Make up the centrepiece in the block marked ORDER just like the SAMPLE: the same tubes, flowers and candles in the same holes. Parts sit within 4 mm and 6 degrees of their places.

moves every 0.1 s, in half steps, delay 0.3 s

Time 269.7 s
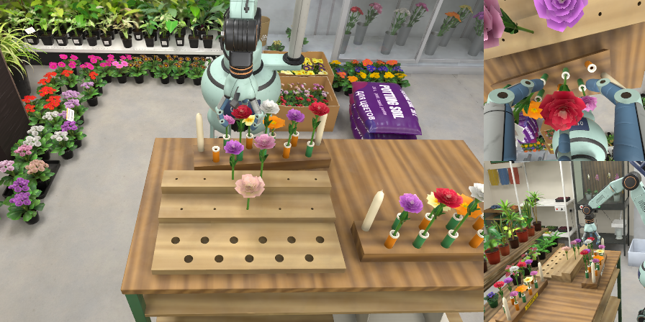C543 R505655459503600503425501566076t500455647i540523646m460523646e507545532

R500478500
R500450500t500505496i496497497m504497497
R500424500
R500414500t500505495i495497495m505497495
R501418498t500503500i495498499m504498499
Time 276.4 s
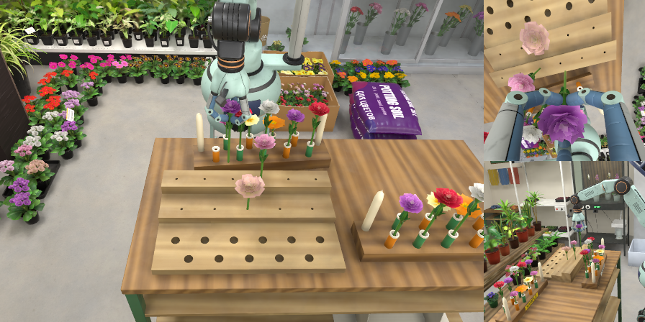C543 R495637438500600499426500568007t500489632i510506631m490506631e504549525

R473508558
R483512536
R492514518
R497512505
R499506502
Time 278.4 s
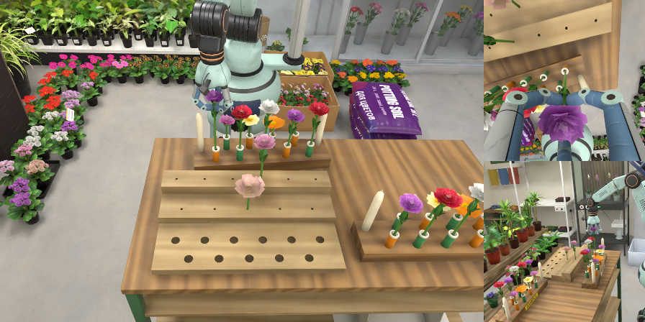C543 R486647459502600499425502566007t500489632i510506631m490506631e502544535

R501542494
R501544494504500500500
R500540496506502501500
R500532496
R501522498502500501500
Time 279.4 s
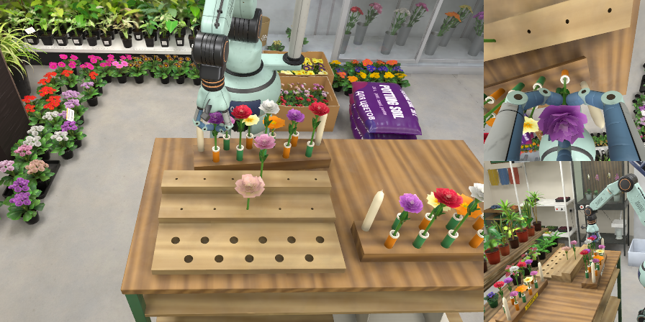C543 R486663458502600504425499566007t500489632i510506631m490506631e500549525

hold
Ri499500500m501499500
R500498500i499500500m501500500
Rt500498500i502501500m498501500
R500498500t500499500i501500500m499501500
R500498500t500497500i503501500m497501500
R500498500t500499500i501500500m499500500
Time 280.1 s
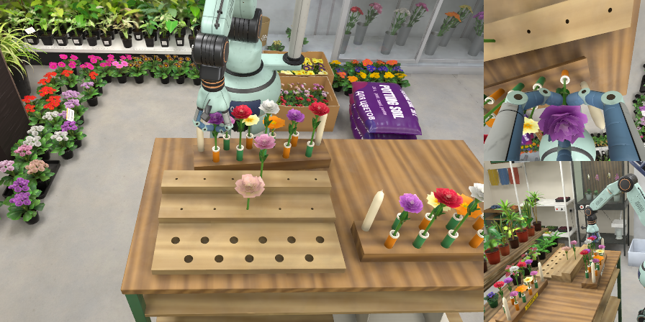C543 R486663458502600504425499566009t500488632i511506631m489506632e500549525

R500498500t500489501i509505500m492505500
Rt500491501i507504501
Rm493504501
Ri503502501
hold
Rt500495500i505503500m496502500
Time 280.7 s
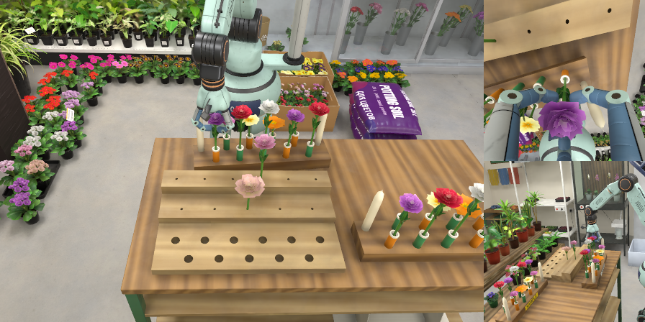C543 R486663458502600504425499566026t500478633i518510632m483510632e500549525

Rt500493500i507504500m494504500
hold
hold
Rm498501500
hold
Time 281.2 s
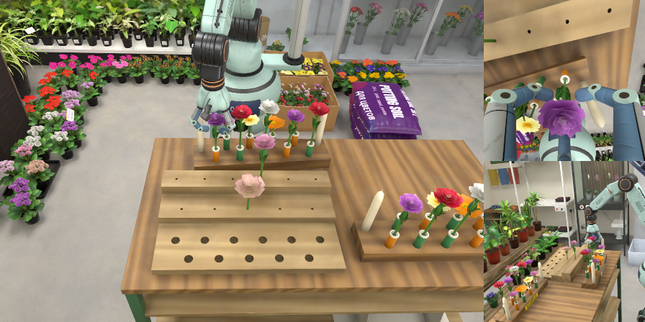C543 R486663458502600504425499566040t500471633i525514632m476514633e500549525

Rt500496502i506503505m494503505
R500494500t500494504
R500488500t500497502i504502503m496502503
R500486500t500494508i507504509m493504509
R500488500t500492510i507504509m493504509
R500492500
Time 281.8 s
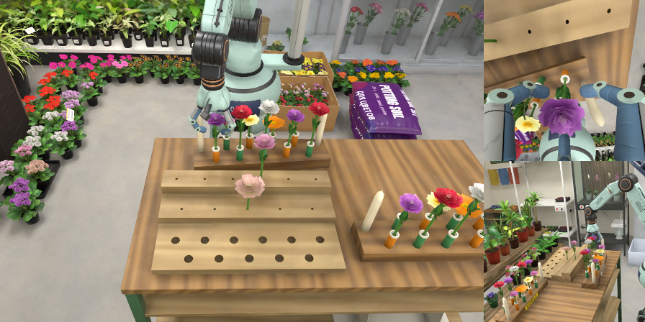C543 R486662458502600504425499566054t500466636i531517637m470518637e500549526

hold
hold
hold
hold
Rt500499500
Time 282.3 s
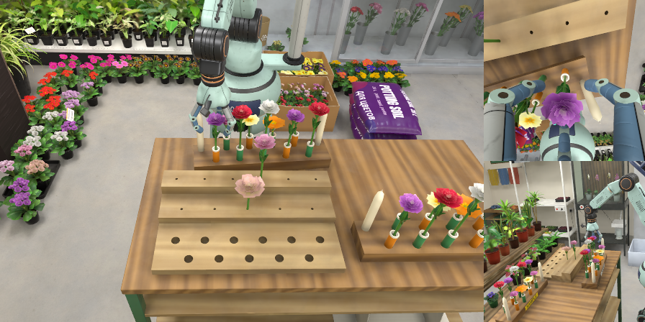C543 R486660458502600504425499566070t500458646i538522646m462522646e501548527

R500494500
R500476500
R499454502
R499428502
R500412500
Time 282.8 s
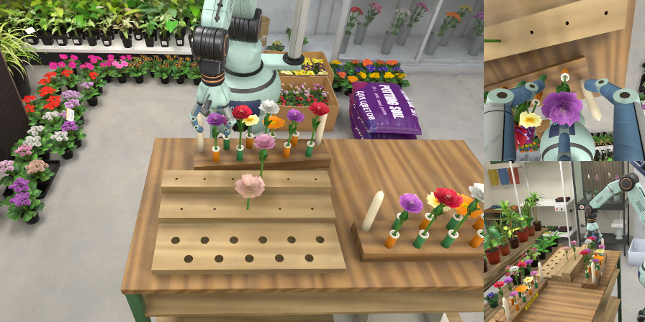C543 R486658457502600504425499566071t500457646i538522646m462522646e501548528

R502404501499500502500
R501408503496500503500
R500418500
R500438500497500501500
R500456500497500501500
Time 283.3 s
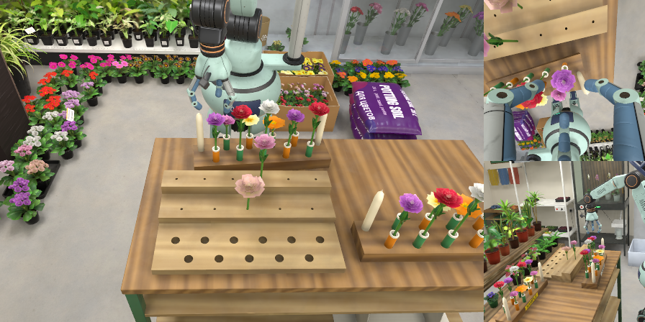C543 R486634458501600502425499566071t500457646i538522646m462522646e503543538

R499474502
R500488500
hold
hold
hold
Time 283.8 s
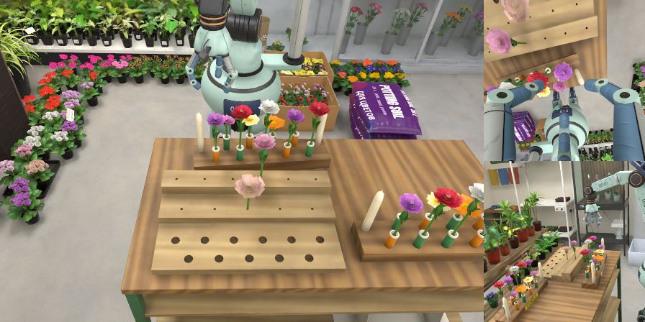C543 R486624458500600500425500566071t500457646i538522646m462522646e504542541

hold
hold
hold
hold
hold
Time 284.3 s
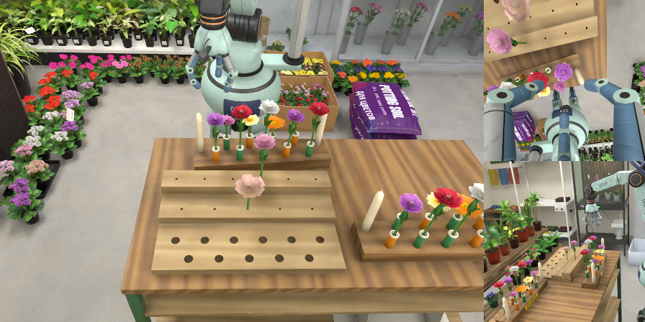C543 R486624458500600500425500566071t500457646i538522646m462522646e504542541

hold
hold
hold
hold
hold
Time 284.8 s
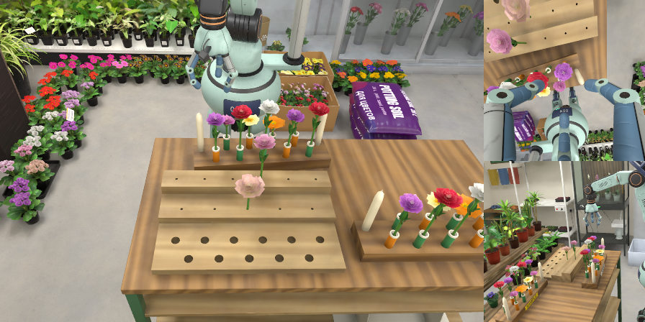C543 R486624458500600500425500566071t500457646i538522646m462522646e504542541

done
